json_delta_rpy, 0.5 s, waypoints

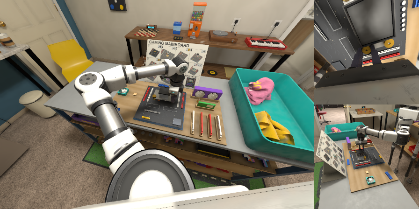R 672 -157 888, 0 0 -100, 89 -45 0, 24. Base. Camera 246 -9 1370, 63 -7 -77, -11 -99 0

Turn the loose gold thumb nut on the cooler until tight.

{"arm": {"position": {"x": -0.1, "y": 0.7, "z": 0.0}, "rotation": {"roll": 0.0, "pitch": 0.1, "yaw": -29.3}, "grip": 0.35}, "base": {"forward": 0.1, "left": 0.0, "turn_left": 0.0}}
